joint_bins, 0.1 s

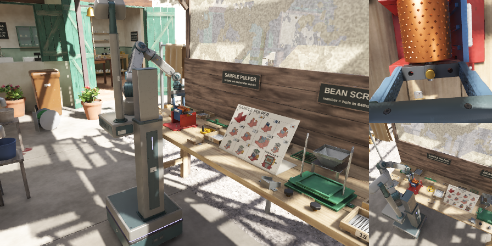R joints 30 45 -62 122 37 44 66, 92 -401 149, -24 4 -97, -1 100 4, 80. Torso joints 570. Base. Camera -1583 691 652, 79 -54 -31, -56 -83 0

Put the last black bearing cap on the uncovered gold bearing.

130 128 130 128 128 127 128 161 128 128 128 128
